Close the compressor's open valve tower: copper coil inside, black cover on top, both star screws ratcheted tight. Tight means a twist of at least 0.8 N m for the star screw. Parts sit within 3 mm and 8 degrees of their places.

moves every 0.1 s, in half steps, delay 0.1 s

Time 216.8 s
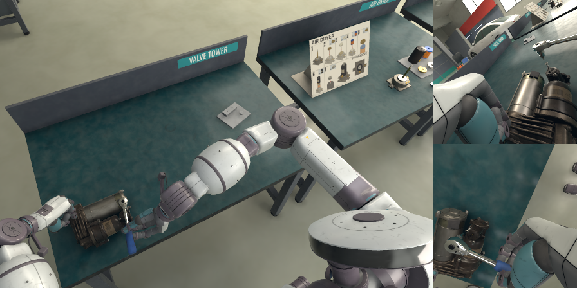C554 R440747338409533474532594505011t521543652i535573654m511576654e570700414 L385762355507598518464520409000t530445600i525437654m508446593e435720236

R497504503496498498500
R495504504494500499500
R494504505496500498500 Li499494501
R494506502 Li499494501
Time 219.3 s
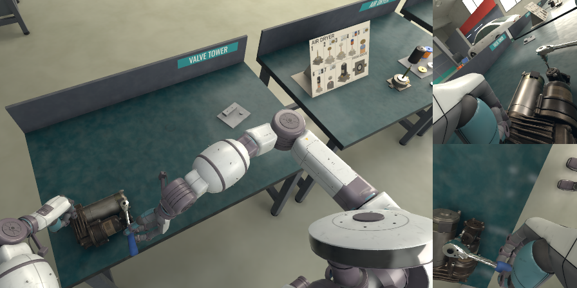C554 R441751338410532471534594498011t519543652i535572653m509578654e571706415 L385762356507598518464520409000t530445600i525437654m508446593e435720236

Li499493501
hold
Rt505537483i496484493m498479490
Rt504531487i496487494m499482492
Rt504524491i497490496m499485494
Rt503518494i498493497m499488495
Rt502511497i499495499m499491497
R494506502t502509498i499497499m499493497
Rt502508498
Rt502508498i499498499
Rt502507498i500499499
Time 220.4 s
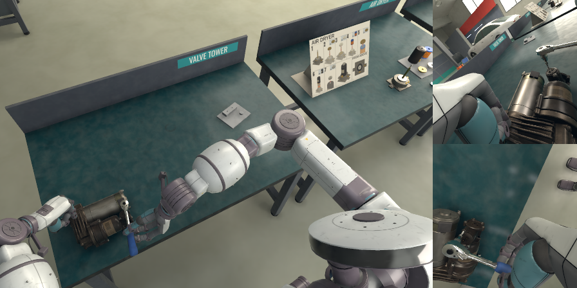C554 R441751338410532470534594498014t519540652i533573653m509577654e571706415 L385762356507598518464520409000t530445600i525437654m508446593e435720236

Ri500499500m500494498
R493504501502500499500t503506499
R493502504504498499500m500495498
R493502504506498501500
R493502504504498502500t502507498m499494498
R494504505504496502500i499497499 Li499494501
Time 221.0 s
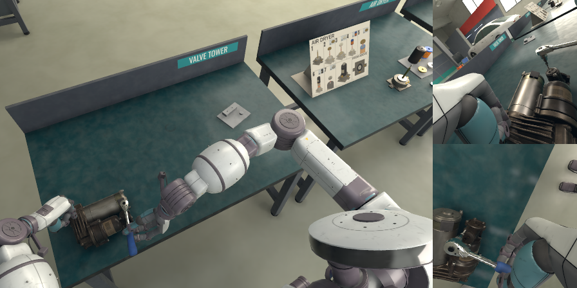C554 R441750338410532471534594501015t520540653i534573654m509577654e571704415 L385762355507598518464520409000t530445600i525437655m508446593e435720236

R494504505506496501500e500486500 Li499494501
R494502505506496501500t502507499 Li499494501
R491500505506498501500
R494502505506498501500 Li499494501
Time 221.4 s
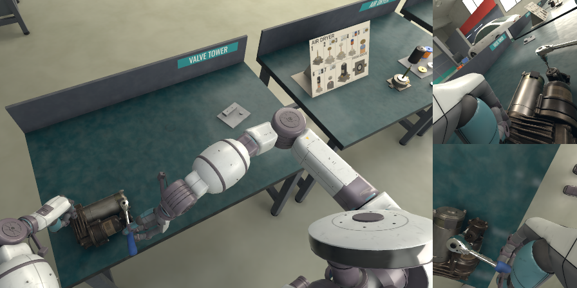C554 R441750339410532469532595506014t521540653i533573654m509576654e571702415 L385762355507598518464520409000t530445600i525437654m508446593e435720236

R494504505506496501500
R494504505506496501500 Li499494501
R491502505506498501500 Li499494501
R494502505503498500500 Li499494501
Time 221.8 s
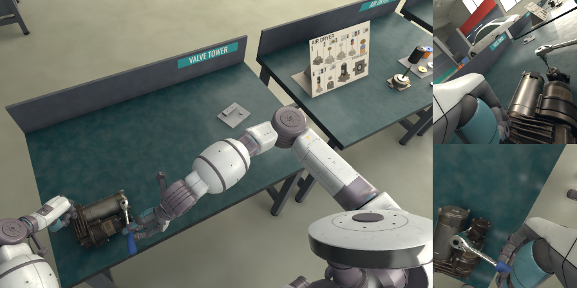C554 R441749339411532469531595510014t521540653i533574654m509575654e571701415 L385762355507598518464520409000t530445600i525437654m508446593e435720236

Li499494501
Li499494501
Li499494501
Rt500512496i500494498m500495498 Li499494501
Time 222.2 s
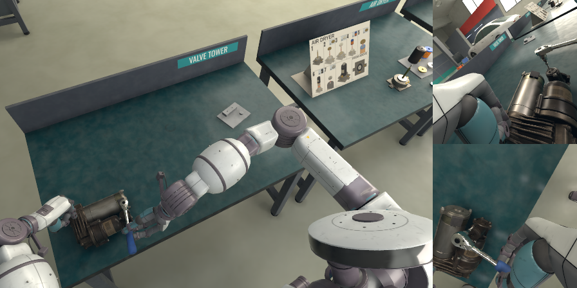C554 R441749339411532468530595512014t522540653i533574654m509575654e571700415 L385762356507598518464520409000t530445600i525437654m508446593e435720236

Rt502526491i498487496m500489495 Li499494501
R494506502t505541482i497479492m499481491 Li499494501
Rt505543480i496478491m498479490 Li499494501
Rt505543479i496476490m498478489 Li499494501
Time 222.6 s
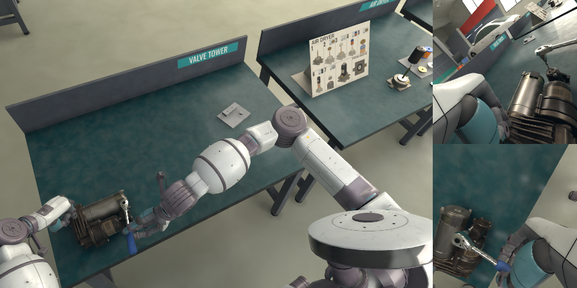C554 R441749339411532468530595512012t522542653i534574654m509575654e571700415 L385762356507598518464520409000t530445600i525437654m508446593e435720236

Li499494501
Li499494501
Rt505541480m498479490 Li499494501
Rt505540481i496478490m498480490 Li499494501
Rt504538483i497479491m498481491 Li499494501
Rt504536484i497479492 Li499494501
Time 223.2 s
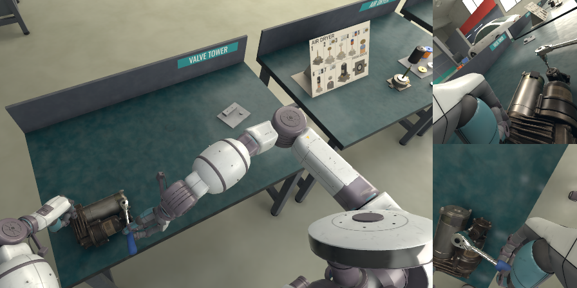C554 R441749339411533469530595512011t521543653i533574654m510575654e571700415 L385762356507598518464520409000t530445600i525437654m508446593e435720236

R493506504499500498500t505539482i497478491m497480490 Li499494501
R492504506489500496500t505542479i496477490m497479489 Li499494501
R494506508481500492500i496476490m498478489 Li499494501
R494506508477500491500 Li499494501
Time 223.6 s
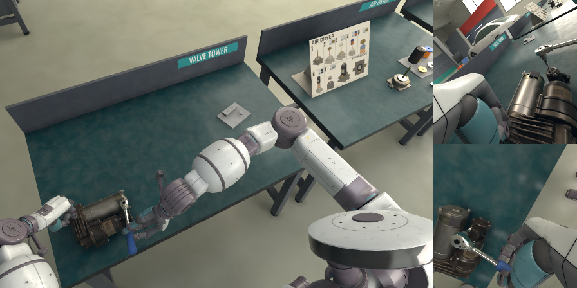C554 R440749339411532467532594507011t520543653i533573654m507575654e571701415 L385762356507598518464520409000t530445600i525437654m508446593e435720236

R490508503478504492500 Li499494501
R473508496485524497500 Li499494501
R454508488493546498500 Li499494501
R442508486499558498500t510544478i497480491e438458450
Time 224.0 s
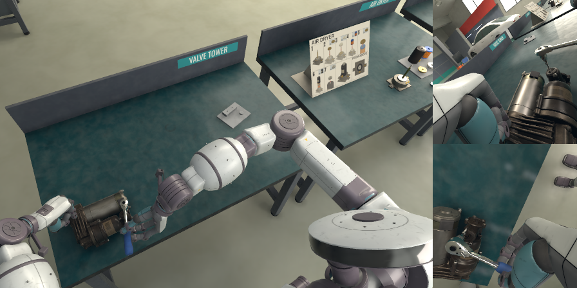C554 R438749339409532474535593491011t518542652i533571653m509576654e570706415 L385762356507598518464519409000t530445600i525437654m508446593e435720236

R444506492499556498500e437460445
R463504499497536500500e461482465 Li499494501
hold
hold
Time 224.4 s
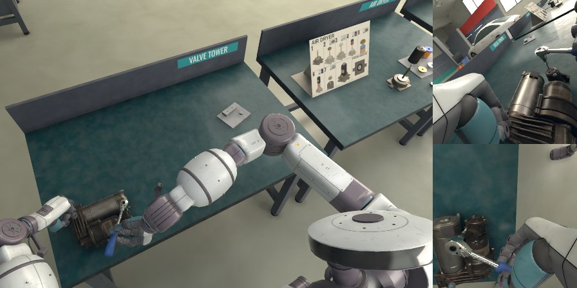C554 R429749338405532504530593480011t518542652i533571654m509576655e559699405 L385762355507598518464520409000t530445600i525437655m508446593e435720236

R495506504
R495508504499496498500 Li499494501
R512508505499478498500t511544478m498476488 Li499494501
R532508510500458500500
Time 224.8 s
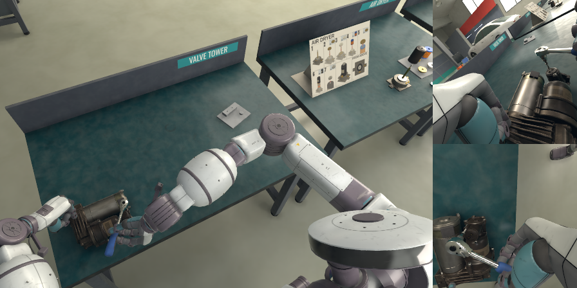C554 R429749338405532502531593481011t518542652i533571654m509576655e559699405 L385762355507598518464520409000t530445600i525437654m508446593e435720236

R546504519497442500500
R552506525497432500500
R548508530497430500500 Li499494501
R543508534499430498500e549570532
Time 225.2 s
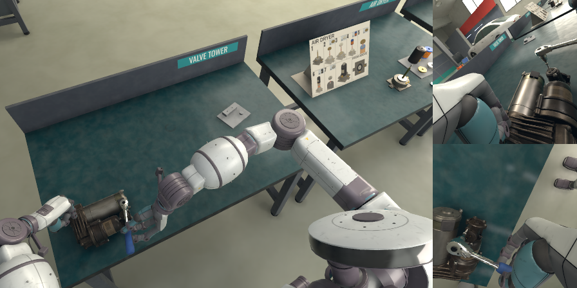C554 R441749340413532462536593497011t516541652i532571653m503576654e571705415 L385762356507598518464520409000t530445600i525438654m508446593e435720236

R537506542497430497500e532572517 Li499494501
R535508549496428498500e516554507
R530508558496424498500e500536497
R523508566497420497500
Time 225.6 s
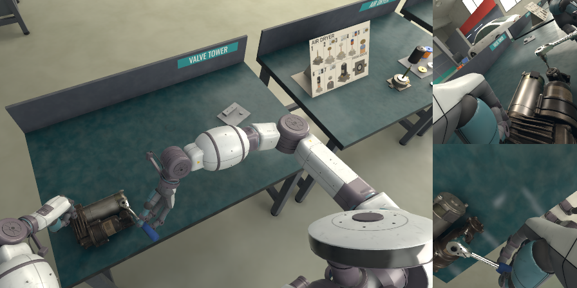C554 R451749348443532424533593515011t516541652i532570653m503576654e579717420 L385762356507598518464520409000t530445600i525437654m508446593e435720236

R513508570499418496500 Li499494501
R502506568499420496500
R493508568499422496500e407468434
R485508561500430497500e402448425
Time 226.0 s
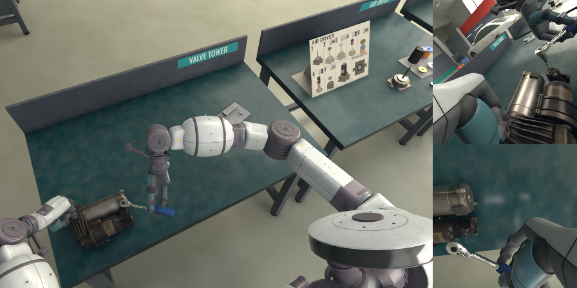C554 R457749362495532405519593531011t516541652i532570653m503576654e570719414 L385762356507598518464519409000t530445600i525437654m508446593e435720236

R482506548500444497500e411452423
R493506516502482496500t514545478m504476487
R502506480502524496500 Li499494501
R508506460502554496500
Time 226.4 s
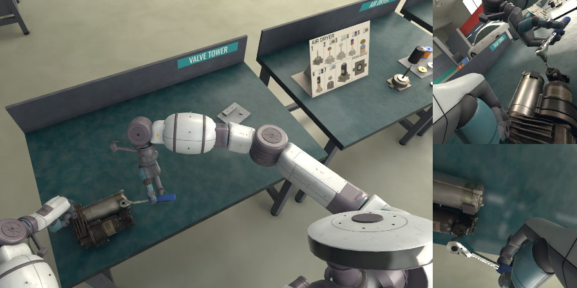C554 R456749368520532407510593535011t516541652i532570653m501575654e556711402 L385762355507598518464520409000t530445600i525437655m508446593e435720236

R507506445499570496500
R498506434499578496500 Li499494501
R487504430498582494500e568496545
R476506429498584494500e544476529
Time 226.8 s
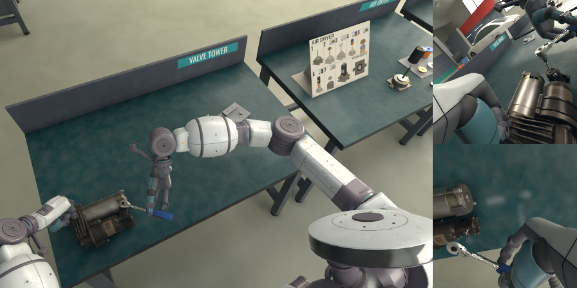C554 R455749355473532409525593526011t517540653i532570653m501575654e573716417 L385762356507598518464520409000t530445600i525438654m508446593e435720236

R467506434498582494500e521462513
R462506444496576495500e496450498
R455506451496572495500 Li499493501
R453506458496568495500
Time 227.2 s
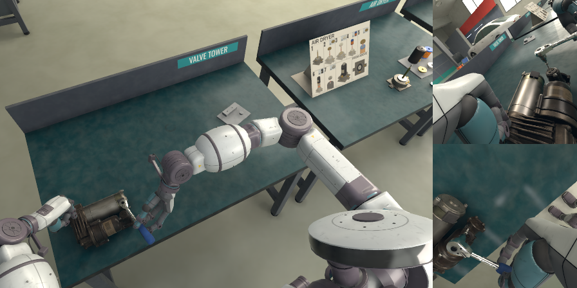C554 R447749344428531439535594507011t517540653i532570653m501575654e579708421 L385762356507598518464520409000t530445600i525437654m508446593e435720236

R450508464497566497500i497480491m506475487 Li499493501
R443508469497566497500
R441506476496564495500e429462442
R445506486496560498500m502476487e434502448
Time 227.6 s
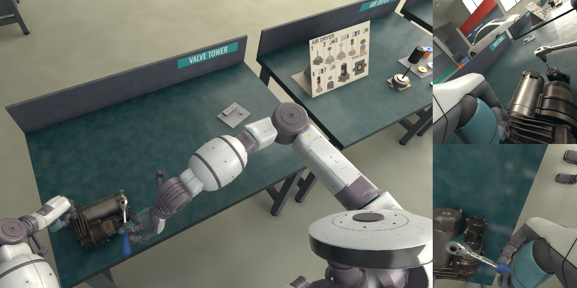C554 R436749339407531479534594490011t518541653i532570653m506575654e569693413 L385762355507598518464519409000t530445600i525437654m508446593e435720236

R465506495496536498500e461544475 Li499494501
R501504504496494498500e506560513 Li499494501
R532504510497460500500 Li499494501
R546504519497442500500 Li499494501
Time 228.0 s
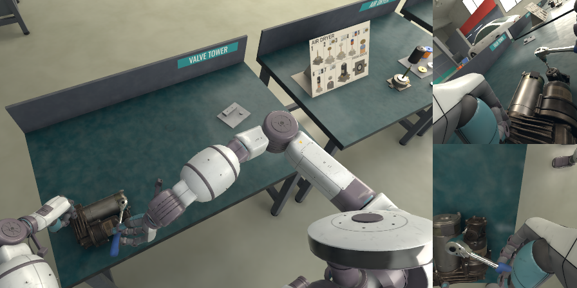C554 R433749338406532490533593486011t518541653i532570653m506575654e562699408 L385762355507598518464520409000t530445600i525437654m508446593e435720236

R547506526497436500500 L497540503i499494501
R545508533497434500500
R542508538499432498500 L497542503
R538506546499430498500
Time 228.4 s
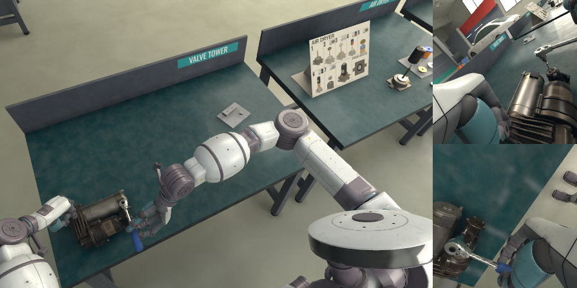C554 R444750342421532448536593502011t518541653i532570653m505575654e575708418 L385762356507598518464520409000t530445600i525437654m508446593e435720236

R533506553499428498500
R527508561499424498500
R519508567499420498500
R509506570500420497500
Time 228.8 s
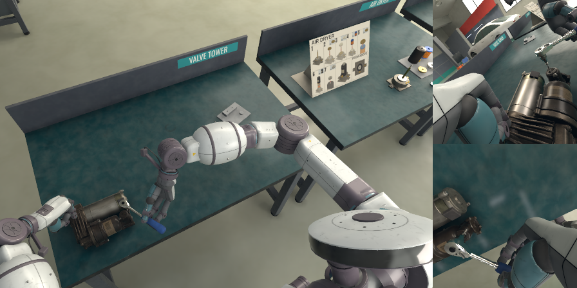C554 R454750352459532415530593521011t518541653i532570653m505575654e579718420 L385762356507598518464519409000t530445600i525437654m508446593e435720236

R497506569500422497500
R488506567500424497500e403468429 Li499493501
R483508558500434497500e403454422 Li499493501
R482506541503454497500 Li499493501
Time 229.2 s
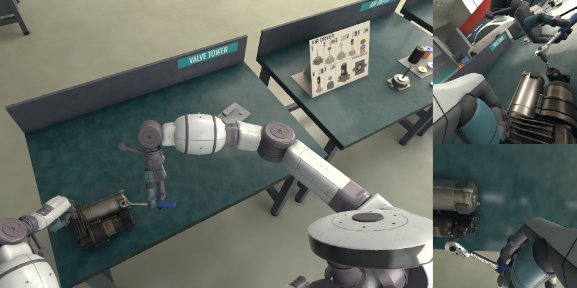C554 R457749366512531406514594532011t518541653i532570653m505575654e564716410 L385762356507598518464519409000t530445600i525437654m508446593e435720236

R492506506503494497500 Li499493501
R503508475503534497500
R506508454503562497500 Li499494501
R500506440502574496500t513546477i498480491 Li499494501
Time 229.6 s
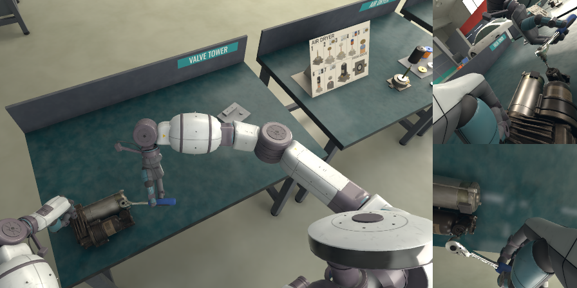C554 R457749365509532406515593533011t518541653i532570653m505575654e560713407 L385762356507598518464520409000t530445600i525437654m508446593e435720236

R493506431500580497500
R480506428500584497500
R470506434497584497500 Li499493501
R462506441497580497500e512458508 Li499493501
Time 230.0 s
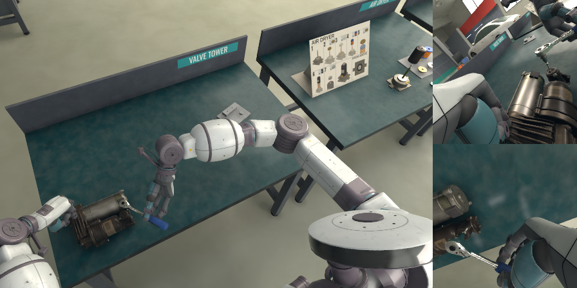C554 R453749350455532417530593520011t519541653i534570653m506575654e577716419 L385762356507598518464519409000t530445600i525437654m508446593e435720236

R457506447499574498500 Li499493501
R450506455499570498500i495479490 Li499493501
R447506463497568497500 Li499493501
R443506469497568497500
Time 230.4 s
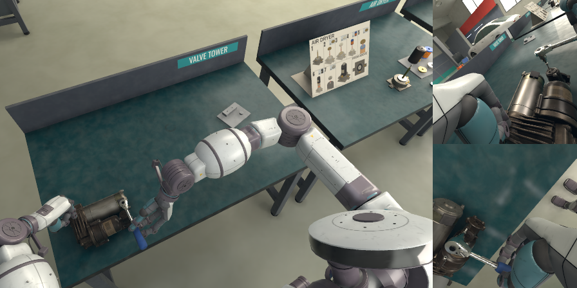C554 R443749341419532451536593501011t519541653i532570653m506575654e577705419 L385762356507598518464519409000t530445600i525437654m508446593e435720236

R442508473499566498500i498480491e434446448 Li499493501
R442508480499562498500e430492446 Li499493501
R447506489497556500500e434534451
R459506495497540500500e458536467
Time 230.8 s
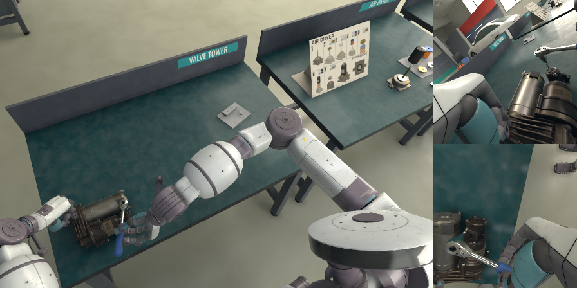C554 R432750338406532492533593486012t518541653i530571653m505575654e564696409 L385762355507598518464520409000t530445600i525437654m508446593e435720236

R480506498e479520484
Re495508497
hold
hold
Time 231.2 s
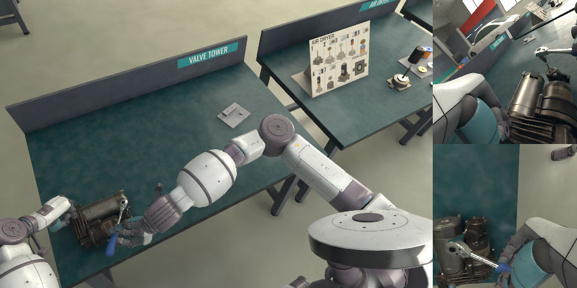C554 R429750338405532504531593482012t518541653i531571653m505575654e558700405 L385762356507598518464520409000t530445600i525437654m508446593e435720236

R507506502497486500500 Li499493501
R526506507497464500500 Li499493501
R540502514494448499500e563508552
R546504522496440498500e570518554
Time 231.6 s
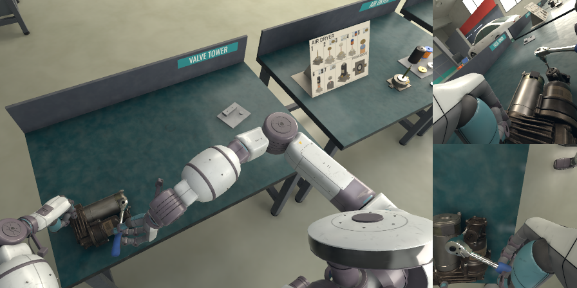C554 R434750338406532488534593487012t518541653i531571653m506575654e562702409 L385762356507598518464520409000t530445600i525437654m508446593e435720236

R546506527497436500500e565530548 Li499493501
R545510533497434500500e554540538
R541506541499432498500e544544529
R535506546497432497500e525552515 Li499493501
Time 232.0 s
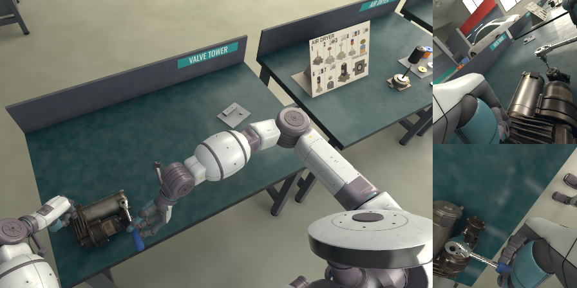C554 R445750342422532446536593504012t518541653i531571653m506575654e576706419 L385762356507598518464520409000t530445600i525437654m508446593e435720236

R530506556497428497500e508550504 Li499493501
R524508563499422498500i499481492e487536490 Li499493501
R517510571499418498500 Li499493501
R507508572500420497500 Li499493501
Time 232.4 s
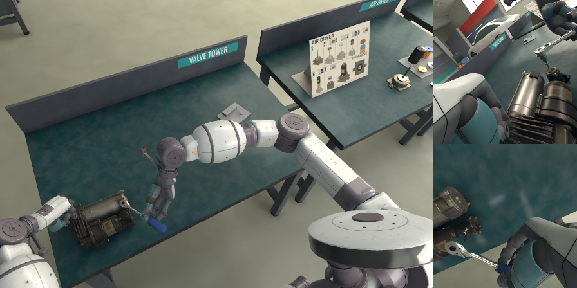C554 R454749353462532413529593522011t519541653i531571653m505575654e579715420 L385762356507598518464519409000t530445600i525437654m508446593e435720236

R494510572500422497500 Li499493501
R485508567500426497500e399472425 Li499493501
R480508558502436496500i498480491e403462416 Li499493501
R482508535503462497500e433470441 Li499493501
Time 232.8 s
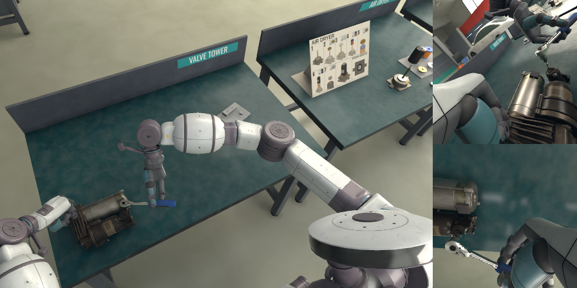C554 R457749367514531406513594533011t519541653i532571653m506575654e563714409 L385762356507598518464519409000t530445600i525437654m508446593e435720236

R493508498503504497500 Li499493501
R502508467503542497500i496479491
R502510449503564497500
R496508439500576497500
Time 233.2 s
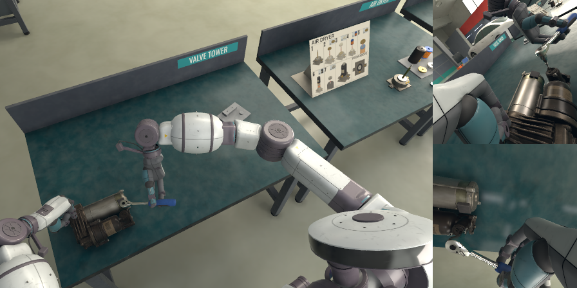C554 R457749364506532405516593532011t519541653i534570653m506575654e562712408 L385762356507598518464519409000t530445600i525438654m508446593e435720236

R485508432500582497500
R475508432500584497500e559484537
R468508436500582497500i495479490
R460504445497578497500 Li499493501
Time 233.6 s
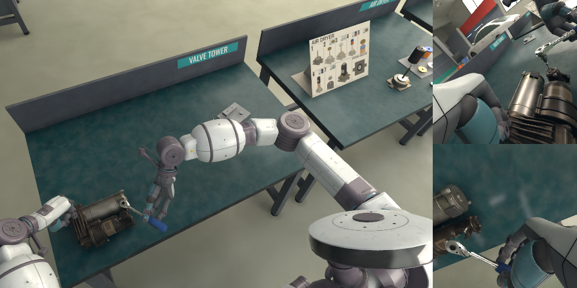C554 R453749350453532418531593519011t519541653i535570654m506575654e578713420 L385762355507598518464519409000t530445600i525437654m508446593e435720236

R454506453497572497500 L496544501
R450506461497568497500
R448508465500566497500
R443508472500566497500 Li499494501
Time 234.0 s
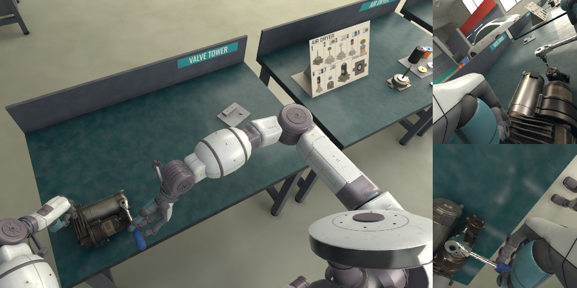C554 R443749341418531452536593500011t519541653i535570654m506575654e577702419 L385762355507598518464520409000t530445600i525437655m508446593e435720236

R440508477499566498500i494478489e432440442 Li499494501
R442508486499562498500e433488446
R447508492499554498500e442530457
R479506499496520498500i498480491m501475487e477562491 Li499494501
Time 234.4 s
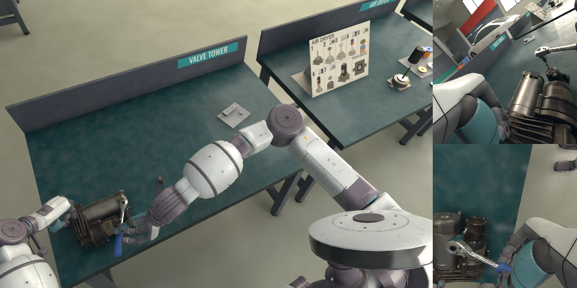C554 R432750338405532493532593485011t518541653i531570653m505575654e564691408 L385762355507598518464520409000t530445600i525437655m508446593e435720236

R515506506497478500500e528556531
R540506517497450500500m500477488 L497542505
R548504528497436500500t512546477i496479490m494483492
R548504536497432500500e566542549
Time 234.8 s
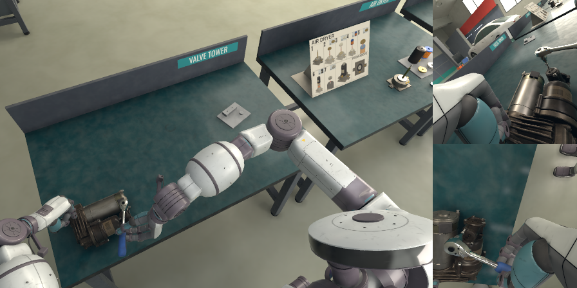C554 R437750338408532477535593490011t520541653i534570654m514574654e566701411 L385762356507598518464520409000t530445600i525437654m508446593e435720236

R543508540500432500500e559540540 Li499494501
R540506545500430500500t514545477i499480491m497479489e543546527 Li499494501
R536506550499428498500e524550514 L496542501
R531506560499424498500
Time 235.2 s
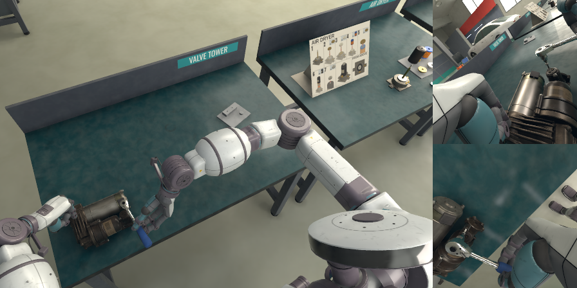C554 R448750344431532435536593509011t518542652i532571654m511575654e578710420 L385762356507598518464520409000t530445600i525438654m508446593e435721237

R522506568499420498500t514545477i496478490m496480490
R512508575499418498500
R501510574500420500500
R493508573500420500500i500480492m496479490
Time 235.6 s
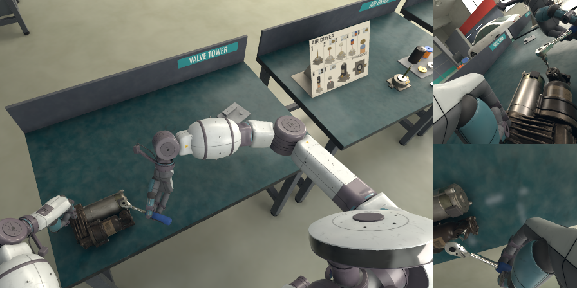C554 R456750357478532408525593526011t518542652i529571654m512575654e575717418 L385762356507598518464519409000t530445600i525437654m508446593e435720236

R483508568500426500500
R478506555500438497500
R483508527t515545477i498479490
R494506489502510499500 Li499493501
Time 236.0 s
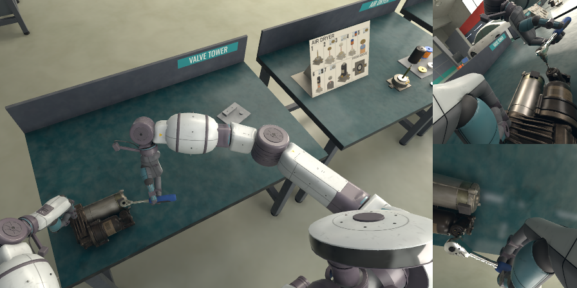C554 R457749369523531408511593535011t519542652i533571654m513575654e557713404 L385762356507598518464519409000t530445600i525438654m508446593e435720237

R502510462501546502500
R500508446500568500500t515545477i495478490 Li499494501
R492506437499576498500
R483506431499580498500
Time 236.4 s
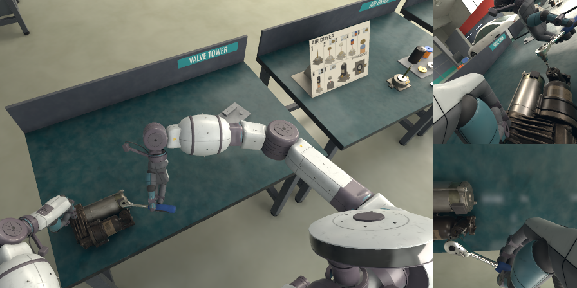C554 R457750360490532406521593530011t519542652i531571654m513575654e567717412 L385762356507598518464519409000t530445600i525438654m508446593e435720236

R473506432499584498500i500480492m495478489
R466506437499582498500
R458508446499576498500
R452506454497572497500t516545477i498479491
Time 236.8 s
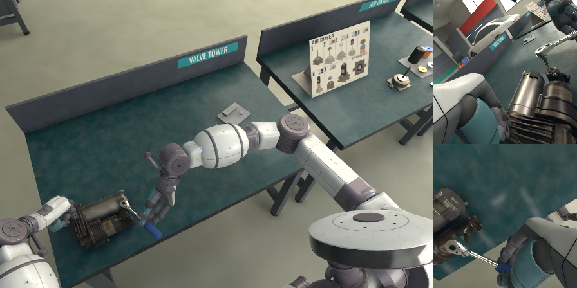C554 R451750346440532427534593513011t520542652i532572654m513575654e579717420 L385762355507598518464520409000t530445600i525437655m508446593e435720236

R446508462497572497500 L496544501
R443508469499570498500e452448470
R438508475499570498500i496478490m495477488e440464459
R436508482499568498500e430494449 L495544504
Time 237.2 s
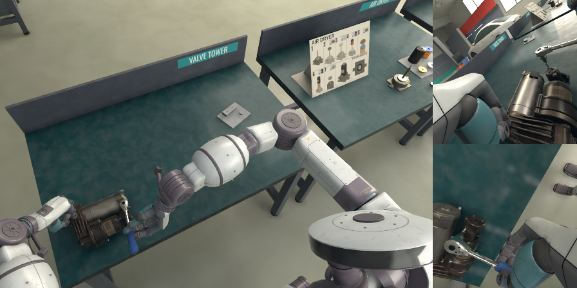C554 R439750339411532466536593495011t521542652i534571654m513575654e573706417 L385762355507598518464520409000t530445600i525436655m508446593e435720236

R440508493499562498500e434498448
R460508502497540500500 Li499495501
R495504509497500500500
R530508517499462498500
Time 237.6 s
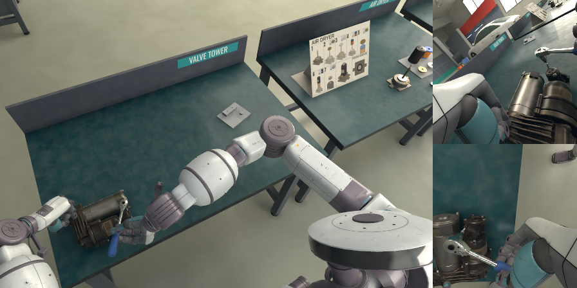C554 R430750337405532498531593483011t522542652i535571654m514575654e560704407 L385762355507598519464520409000t530445600i525437655m508446593e435720236

R548506528499440498500 L497542505
R552508535499432498500e572524553 Li499495501
R546508540499432498500t515546476e564528543
R542508548499430498500e552542532
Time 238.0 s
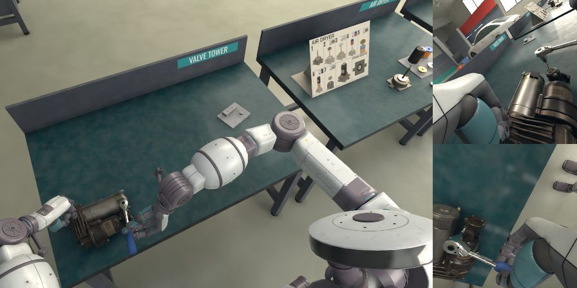C554 R442750339415532459536593498011t522542652i535571654m514575654e572708416 L385762356507598518464520409000t530445600i525437654m508446593e435720237

R537508555499430498500
R531506563499428498500
R523508569499424498500
R517510577499418498500
